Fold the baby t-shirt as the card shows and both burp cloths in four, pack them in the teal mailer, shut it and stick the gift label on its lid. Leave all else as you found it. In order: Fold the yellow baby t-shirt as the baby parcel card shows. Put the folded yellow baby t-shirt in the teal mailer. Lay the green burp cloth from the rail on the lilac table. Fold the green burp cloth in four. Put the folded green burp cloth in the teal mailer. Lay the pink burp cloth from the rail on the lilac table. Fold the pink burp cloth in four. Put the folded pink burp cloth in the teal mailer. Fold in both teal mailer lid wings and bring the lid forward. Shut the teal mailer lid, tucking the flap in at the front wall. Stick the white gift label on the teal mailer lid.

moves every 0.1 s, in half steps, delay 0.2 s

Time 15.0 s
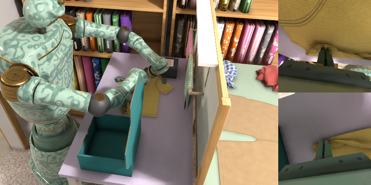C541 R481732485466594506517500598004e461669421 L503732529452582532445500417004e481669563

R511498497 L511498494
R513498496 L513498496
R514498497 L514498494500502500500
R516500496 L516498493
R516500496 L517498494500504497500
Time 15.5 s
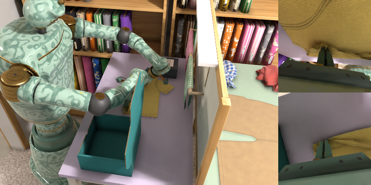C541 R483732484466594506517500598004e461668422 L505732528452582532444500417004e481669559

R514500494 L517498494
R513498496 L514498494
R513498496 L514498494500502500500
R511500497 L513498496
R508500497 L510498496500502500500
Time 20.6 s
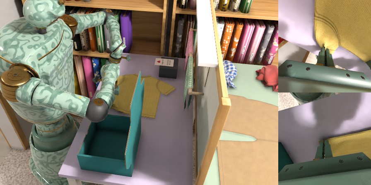C541 R464732487493600501516500599004e460670415 L460729537474597497519502402004e454663607

R506496497501500510500 L518486496500512508500
R506496497501498510500 L521486496500512508500
R506494497503498511500 L525486494500514508500
R507494499503500511500 L530486493501514510500
R508496497501500513500 L531486492501514510500
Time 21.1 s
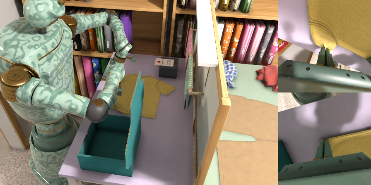C541 R465731487483599502515500599004e460670415 L464725536466594501508504400004e460663602

R510496499501498513500 L533488493501516510500
R511494497501498513500 L534490492501516510500
R511494497503500511500 L537490492501516510500e528504466
R510496496501500513500 L537492492501516510500
R510498496501500513500 L537494492501516510500
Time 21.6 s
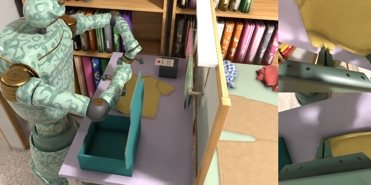C541 R468730486472596504514500599004e460670416 L473722534458590507494505400004e468662594

R511496497501500513500 L540496492503516508500
R511496497503498511500 L537498492503516508500
R510496496501498513500 L537500492501514510500
R510498496501500513500 L534500492500514508500
R508498497501500513500 L533502493500514508500
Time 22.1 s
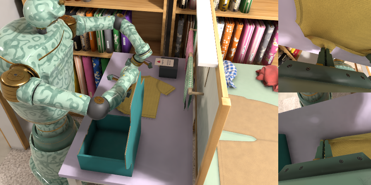C541 R471729485461592505514500599004e461669418 L483722531451586515479505402004e475662584

R508500497501498510500 L528504494500516508500
R507500499501498510500 L525506494501514510500
R507498499501500510500 L523508494503514508500
R506498497501500510500 L520508494501514507500
R504500499501500510500 L517508494501514507500
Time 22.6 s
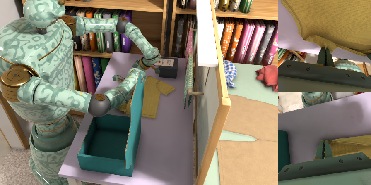C541 R473729485451587506513500599004e461669421 L491723530446581522467504406004e479662573

R504500499501500510500 L514508497501512507500
R504500499501498510500 L511508497500510506500
R501500499500498508500 L508508497500510506500e507496473
R500502500501500507500 L507508499500510506500
R500502500501500507500 L506506500501508504500
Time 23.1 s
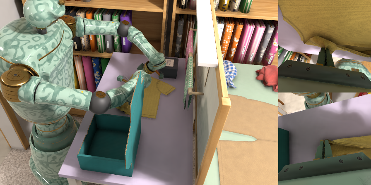C541 R475729484444582507512500599004e461669425 L496725529443577528457502410004e482663565

R500502500500500506500 L503506500501508504500
R500500500500500506500 L501504499501508504500
R499498499500500503500
R499498499 L500500500
hold
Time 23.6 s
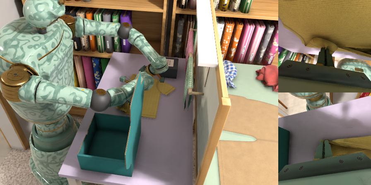C541 R475730484439579508512500599004e461669428 L497727528442574533450500413004e482663561

hold
hold
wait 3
R504500499500500497500 L501500499499500499500
R508500497500502492500 L504500496497500497500
R513498496499502490500 L507502496497500497500
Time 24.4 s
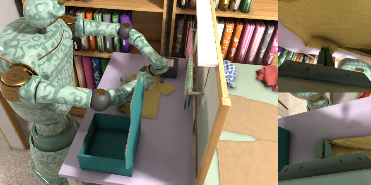C541 R475730484440579507512500599004e461669428 L497727528442575533450500413004e482663561

R514498494499502490510 L511500494497500497510
R514498494500500494508 L513500493497500497508
R513500493500500497509 L516498493499500499512
R513500493500500500500 L516498493
R514500494500500500513 L517498494500500500512
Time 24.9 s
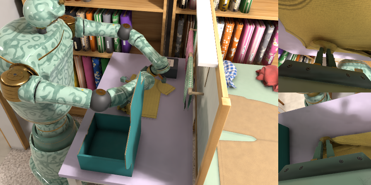C541 R479730483445583508513500599021e462668426 L500727527444576531450499413023e483664559

R514500494 L517498494
R514500494 L517498494500500497500
R516496496500500494500 L516496496499498493500
R518492499497502489500 L516492496496496490500
R520486500497502483500 L517484500493494484500
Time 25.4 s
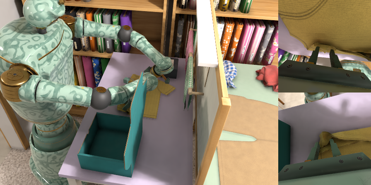C541 R483730481446584508514499599034e462667428 L505727525445578531451500413035e483663555

R520482500497500480500 L518478499492494480500
R520476500496500479500 L518474499490494479500
R521472501497502477500 L517470500490492479500
R523468503497502477500e503484483 L518468501489492477500
R521468501496502476500 L518466501489492477500
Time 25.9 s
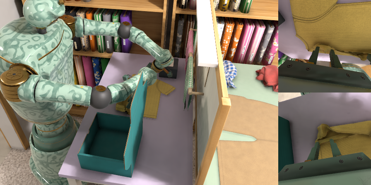C541 R488725481461592506515500599034e463662424 L510722525457588522456501410035e482660563

R520468503496502476500 L517466500489492477500
R518470501496502476500 L516468501490492479500
R517474500497500477500 L513472501492492480500
R513476501497500480500 L510476501492492480500
R510482501497502483500 L508482500492494483500
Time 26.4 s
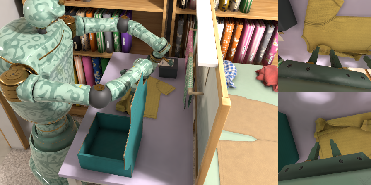C541 R494717482481598503516500599034e463657420 L514714525474596511463500407035e480657573

R507488501497502486500 L506488500493496487500
R504494501500500492500 L503494500496496493500
hold
hold
hold
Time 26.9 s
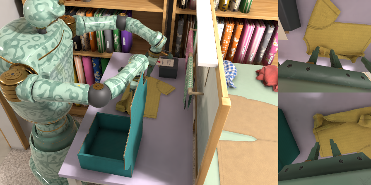C541 R496715482491600502517500599034e463655419 L516711525483598505466499406035e478657578

hold
hold
L497500500
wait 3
R497500500499508499500 L500498500500510500500
R494500500499516499500 L501498501499518499500
R490500501499522499500 L503500500497524497500
R487500501497526497500 L503500500497524497500
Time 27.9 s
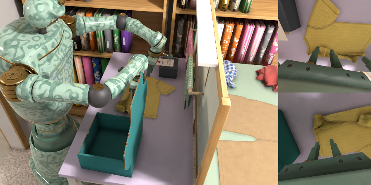C541 R495715482492600502522500597034e463655419 L516711525484599506461499408035e478657578

R484502501499528496500 L503500500497526497500
R482502501499530496500 L503500503497526497497
R479502501499532496500 L504500501497528497500
R477502503497534497500 L504500501497528497500
R475504503497536497500 L504502501497528497500
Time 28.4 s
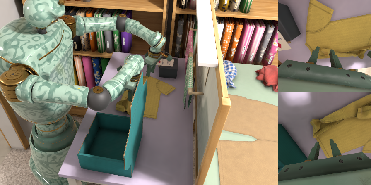C541 R491715482495600502547501589034e463657416 L517711526487599506440498420032e478659578

R475504503497536497500e496520493 L506502503497528497500
R477504503499536496500 L507500501497530497500
R477504503499536496500 L507500501497530497500
R479504501497534497500 L506500500497530497500
R480504503497532497500 L504502501497530497497
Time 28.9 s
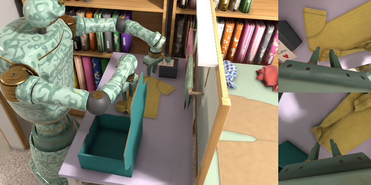C541 R486717483499600501573500569034e462661414 L519712526491599506421497438032e477662578

R483506503499532499500 L506502503497532497500
R482506501500532500497 L506500503496532499500
R482508499500534500500 L506500500496530499500
R482510499500534500500 L506500500497528497500
R483514500500536500500 L506502500497530497500
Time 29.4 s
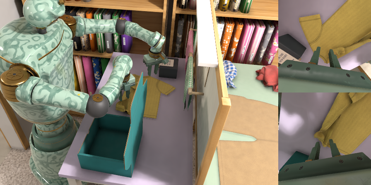C541 R481718483499600500590501544031e461664414 L521712526494600505407496463029e477664578

R482514501500536500500 L506502500497530497500
R483514500499536499500 L504502501497528497500
R483514500499534499497 L504498501496528496500
R484514499501532499500 L504500501497528497500
R484512499501532499500 L504500501497526497497
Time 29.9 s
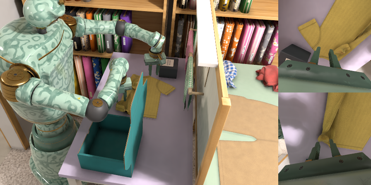C541 R477722483500600499599500514028e460669413 L522713526498600503401498488029e476667579

R487510499500530500500e497506497 L504500499497526497500
R489508500500526500497e501498499 L503500500497524497500
R493506501500522500500 L503500500497524497500
R494504500500520500500 L503500500499522499500
R497502500500512500500
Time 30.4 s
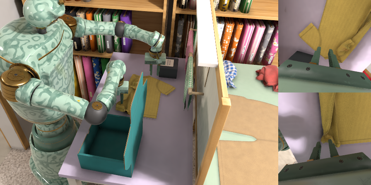C541 R474725483500600500599500488025e459672412 L523713526500600501401500512026e475670579

L497500500500504500500
hold
hold
R494500497 L500498500
R490504496500500500497e500494494
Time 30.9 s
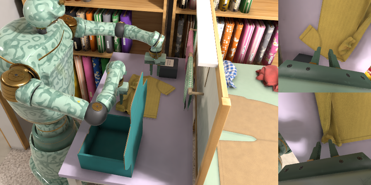C541 R474725483500600500599500483025e459672412 L524713526500600500402500518026e475670579

R483508494
R482510493
R482514493
R486514494
R490514496
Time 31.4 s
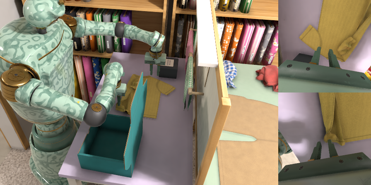C541 R470728482500600500599500483022e458673410 L524713526500600500402500517026e475670579

R494516497
R497518497
R499518499
R499514499e501496499
R499508499e504488499
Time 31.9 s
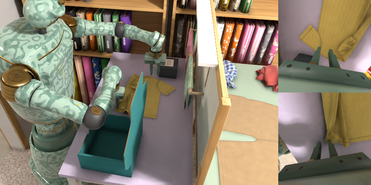C541 R469732481500600500598500483022e457676409 L524713526500600500402500517026e475670579

R499502499
hold
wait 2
R500500500
R500502500
hold
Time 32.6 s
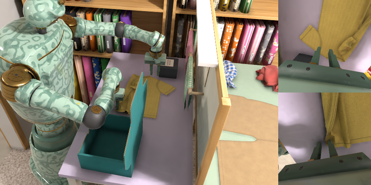C541 R469734481500600500599500483022e457674409 L524713526500600500402500517026e475670579

R499502501
hold
hold
R494502500
R489502500
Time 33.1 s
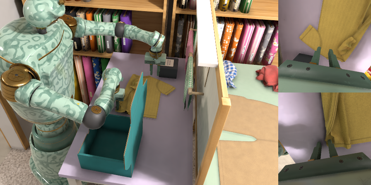C541 R469734481500600500599500483022e457674409 L524713526500600500402500517026e475670579

R484502499
R483502500
R483502500
R483500500
R482500499
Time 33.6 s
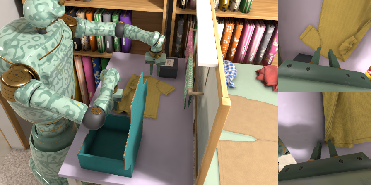C541 R466735481500600500599500483023e457675409 L524713526500600500402500517026e475670579

R483502497
R483502500
R483500500
R483500500500500500500
R482502499
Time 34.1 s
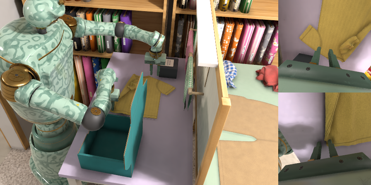C541 R461735481500600500599500483023e457676409 L524713526500600500402500517026e475670579

R482502499
R483500500
R483500500
R483502500
R486502500
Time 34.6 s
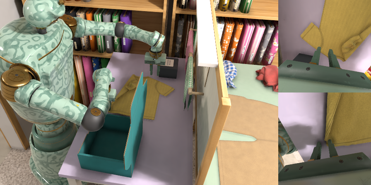C541 R457735481500600500599500483023e456676408 L524713526500600500402500517026e475670579

hold
hold
R499500499499500501497
hold
R500502500500500500500
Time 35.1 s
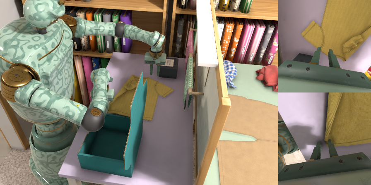C541 R456735481500600500599500483020e456676408 L524713526500600500402500517026e475670579

hold
hold
R500494500
R500488500
R501484499
R503484497500500500503
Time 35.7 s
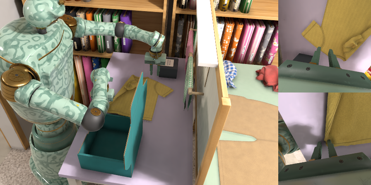C541 R456734481500600500598500483020e457676408 L524713526500600500402500517026e475670579

R507490496500502500500
R510496493500506500500
R516498490500508500500
R520498489500510500500
R518498490500508500500
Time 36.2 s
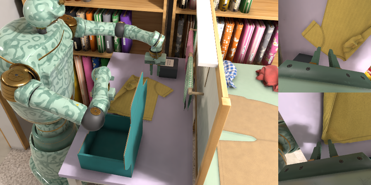C541 R458732479500600500598500479023e457674407 L524713526500600500402500517026e475670579

R513500493500508500500
R507504496
R503510500
R500512500
R500512500
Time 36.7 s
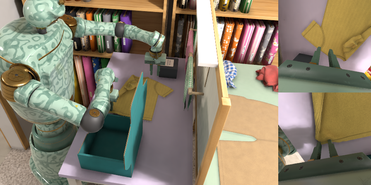C541 R461732478500600500597500474023e456675405 L524713526500600500402500517026e475670579

hold
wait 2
R499500501
R500502500
R500504500
R499504499
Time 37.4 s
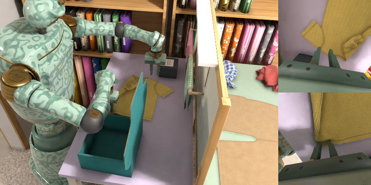C541 R461734478500600500597500474023e456676405 L524713526500600500402500517026e475670579

R497504500
hold
hold
R499504499
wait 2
R500504500499500501496
hold
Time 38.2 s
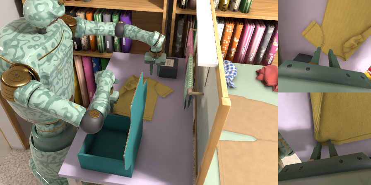C541 R462735478500600500597500474023e456676405 L524713526500600500402500517026e475670579

R501504499500500500494
R501504499
R503504497501500501497
hold
R503502497499500501497
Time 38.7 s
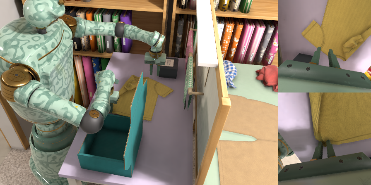C541 R462735478500600500597500474011e456676405 L524713526500600500402500517026e475670579

R503504497
R501504499500500500497
R501504499500500500500
R503504497
R504504499
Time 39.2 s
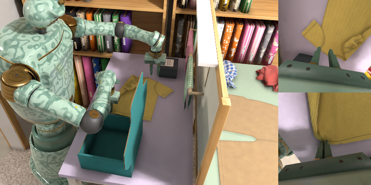C541 R463735477500600501597500475002e456676405 L524713526500600500402500517026e475670579

hold
hold
R501504499
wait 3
R501498499
R501496499
R503492497
